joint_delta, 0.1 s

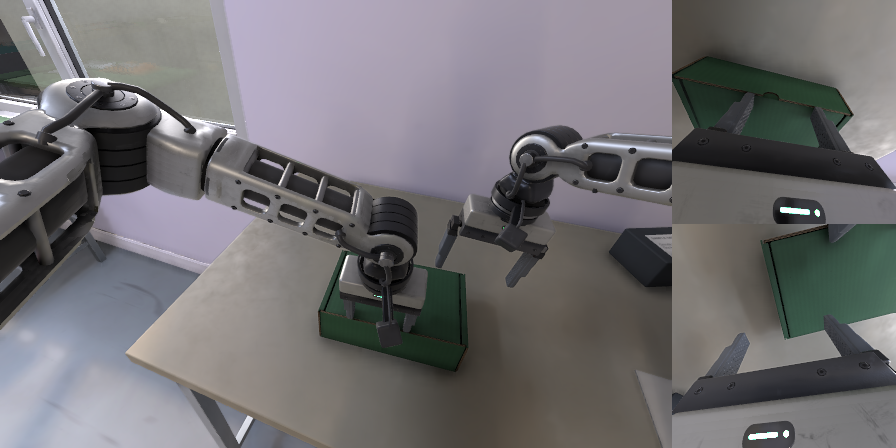R joints 97 25 -110 76 -74 70 47, 528 -111 142, 0 13 -99, 1 99 13, 105. L joints 94 17 -112 100 -100 67 85, 434 31 90, 17 0 -98, 2 100 0, 80. Torso joints 413. Base. Camera 123 21 518, 76 20 -62, 25 -97 0

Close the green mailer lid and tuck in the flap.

R499503499502500500498500 L527509521514528524493500 B500500500
